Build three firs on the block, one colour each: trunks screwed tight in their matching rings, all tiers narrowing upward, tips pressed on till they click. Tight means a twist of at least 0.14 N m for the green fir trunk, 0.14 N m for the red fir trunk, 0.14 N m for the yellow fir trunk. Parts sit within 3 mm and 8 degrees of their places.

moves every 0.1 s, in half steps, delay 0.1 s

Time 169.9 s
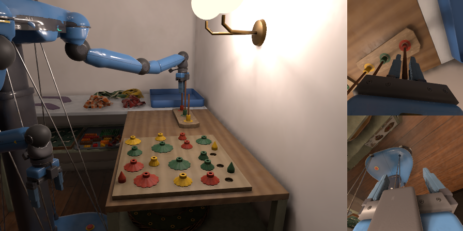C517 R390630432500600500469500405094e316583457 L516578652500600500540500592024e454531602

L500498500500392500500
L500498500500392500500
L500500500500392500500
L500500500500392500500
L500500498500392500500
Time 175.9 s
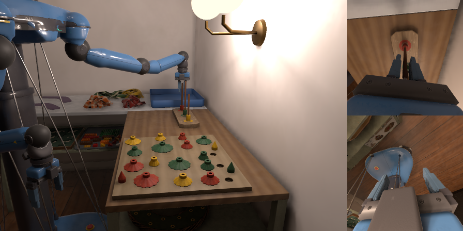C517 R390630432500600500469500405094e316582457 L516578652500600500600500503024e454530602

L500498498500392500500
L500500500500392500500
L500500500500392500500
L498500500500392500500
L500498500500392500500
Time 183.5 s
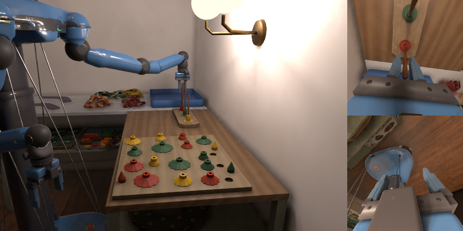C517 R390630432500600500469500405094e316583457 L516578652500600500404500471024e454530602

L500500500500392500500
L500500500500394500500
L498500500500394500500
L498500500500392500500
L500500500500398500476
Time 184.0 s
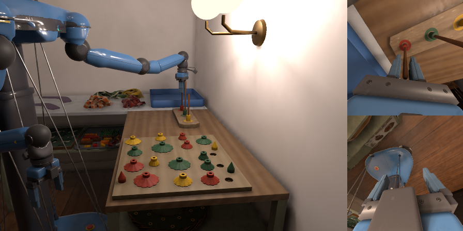C517 R390630432500600500469500405094e316583457 L516578652500600500475500403024e454531602

L500498500500434500500
L500498498500474500500
hold
hold
hold
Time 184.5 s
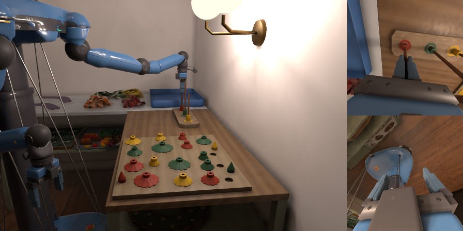C517 R390630432500600500469500405094e316583457 L516578652500600500505500400009e454531602

L500500500
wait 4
L500502498
hold
hold
L500502500500546500500
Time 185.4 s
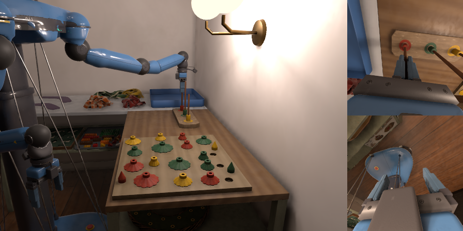C517 R390630432500600500469500405094e316582457 L516578652500600500505500400009e454531602

L500502500500592500500
L500502500500608500500
L500502498500608500500
L500502498500608500500
L500502498500610500500
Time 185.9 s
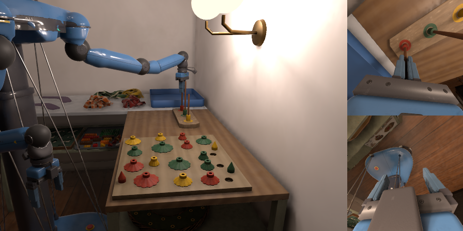C517 R390630432500600500469500405094e316582457 L516578652500600500428500430009e454531602

L500502498500610500500
L500502498500610500500
L500502498500608500500
L500502498500608500500
L500502498500610500500
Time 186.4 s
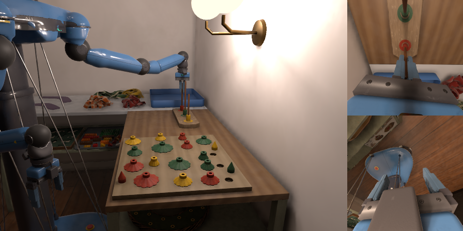C517 R390630432500600500469500405094e316583457 L516578652500600500404500526009e454531602

L500502498500610500500
L500502498500610500500
L500500498500608500500
L498500498500610500500
L498500498500610500500
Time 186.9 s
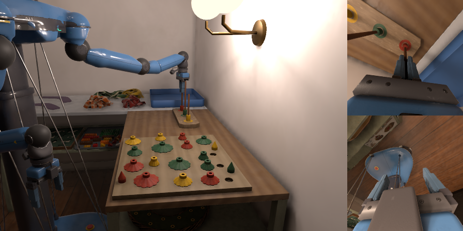C517 R390630432500600500469500405094e316583457 L516578652500600500474500596009e454531602

L498500498500608500500
L498500498500608500500
L500500500500608500500
L500500500500610500500
L500500498500610500500
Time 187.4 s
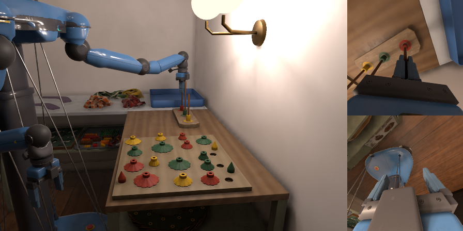C517 R390630432500600500469500405094e316583457 L516578652500600500570500572010e454531602

L500500498500610500500
L500500500500608500500
L500500500500602500500
L500500500500564500500
hold
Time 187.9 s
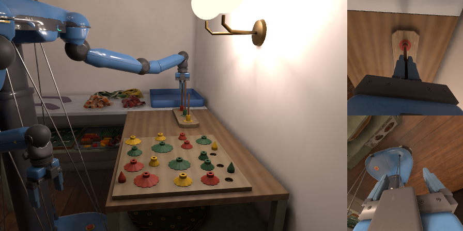C517 R390630432500600500469500405094e316583457 L516578651500600500599500483010e454531602

hold
hold
L500500502500500500515
hold
hold
hold
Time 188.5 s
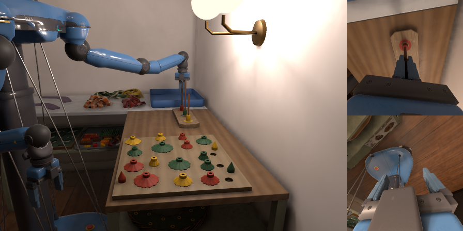C517 R390630432500600500469500405094e316583457 L516578651500600500598500479009e454530602

hold
hold
L500500498500476500500
L500498498500432500500
L500500498500402500500
